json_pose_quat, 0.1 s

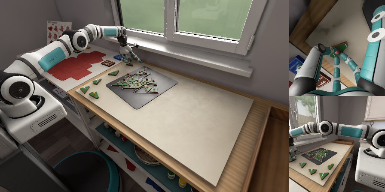R 828 162 48, 14 -2 -99, -98 12 -14, 19, tips 0 -17 145, 111 -36 130, 11 14 146, -10 14 146, -109 -35 133. Base. Camera 50 -716 613, 56 53 -63, 64 -76 -7
{"arm": {"position": [0.828, 0.162, 0.048], "rotation": [0.045, -0.662, 0.747, -0.051], "gripper": 0.019, "thumb": [0.000, -0.017, 0.145], "index": [0.111, -0.036, 0.130], "middle": [0.011, 0.014, 0.146], "ring": [-0.010, 0.014, 0.146], "little": [-0.109, -0.035, 0.133]}, "base": [0.000, 0.000, 0.000]}

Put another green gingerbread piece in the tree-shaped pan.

{"arm": {"position": [0.828, 0.163, 0.040], "rotation": [0.046, -0.661, 0.747, -0.052], "gripper": 0.014, "thumb": [0.000, -0.016, 0.146], "index": [0.113, -0.037, 0.129], "middle": [0.010, 0.012, 0.147], "ring": [-0.009, 0.013, 0.146], "little": [-0.113, -0.037, 0.129]}}
